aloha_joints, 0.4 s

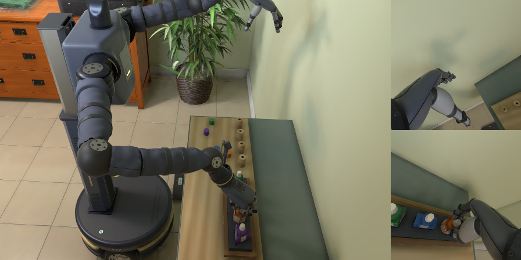R joints 90 79 -106 99 56 -49 57, 539 -481 105, 0 0 -100, 94 -34 0, 20, tips 15 30 124, 24 64 125, 6 65 125, -10 43 56, -22 42 51. L joints 99 15 -55 75 56 -105 46, 625 76 451, 0 0 -100, -100 0 0, 96, tips 15 12 123, 21 -106 124, 4 -106 125, -13 -107 122, -28 -104 102. Torso joints 693. Base. Camera 399 -1105 985, -1 75 -66, 100 3 2
[1.730, 0.270, -0.968, 1.303, 0.976, -1.839, 0.805, 1.00, 0.015, 0.012, 0.123, 0.021, -0.106, 0.124, 0.004, -0.106, 0.125, -0.013, -0.107, 0.122, -0.028, -0.104, 0.102, 1.571, 1.380, -1.856, 1.736, 0.975, -0.854, 0.988, 0.21, 0.015, 0.030, 0.124, 0.024, 0.064, 0.125, 0.006, 0.065, 0.125, -0.010, 0.043, 0.056, -0.022, 0.042, 0.051, 0.693, 0.000, 0.000, 0.000]

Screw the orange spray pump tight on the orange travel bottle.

[1.730, 0.270, -0.968, 1.303, 0.976, -1.839, 0.805, 1.00, 0.015, 0.012, 0.123, 0.021, -0.106, 0.124, 0.004, -0.106, 0.125, -0.013, -0.107, 0.122, -0.028, -0.104, 0.102, 1.513, 1.197, -1.782, 1.699, 0.855, -1.379, 1.758, 0.05, 0.017, 0.040, 0.121, 0.023, 0.058, 0.123, 0.006, 0.060, 0.123, -0.010, 0.042, 0.056, -0.021, 0.041, 0.051, 0.693, 0.000, 0.000, 0.000]
